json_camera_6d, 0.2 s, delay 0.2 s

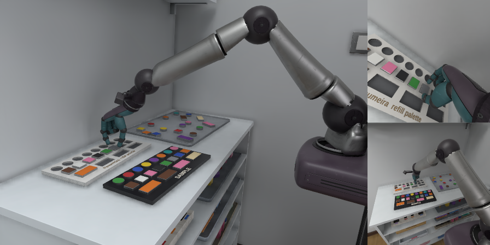R -228 64 947, -5 96 27, -92 -15 37, 17, tips 14 25 124, 15 70 125, 6 45 63, -10 43 56, -22 42 51. Base. Camera 362, 5 -96 -27
{"arm": {"position": [-0.228, 0.064, 0.947], "rotation": [-0.400, 0.226, -0.888, -0.915, -0.151, 0.374], "gripper": 0.017, "thumb": [0.014, 0.025, 0.124], "index": [0.015, 0.070, 0.125], "middle": [0.006, 0.045, 0.063], "ring": [-0.010, 0.043, 0.056], "little": [-0.022, 0.042, 0.051]}, "base": [0.000, 0.000, 0.000]}

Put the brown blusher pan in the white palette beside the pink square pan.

{"arm": {"position": [-0.228, 0.059, 0.945], "rotation": [-0.400, 0.226, -0.888, -0.915, -0.150, 0.374], "gripper": 0.019, "thumb": [0.015, 0.023, 0.124], "index": [0.015, 0.070, 0.125], "middle": [0.006, 0.044, 0.070], "ring": [-0.010, 0.040, 0.062], "little": [-0.022, 0.040, 0.057]}, "base": [0.000, 0.000, 0.000]}
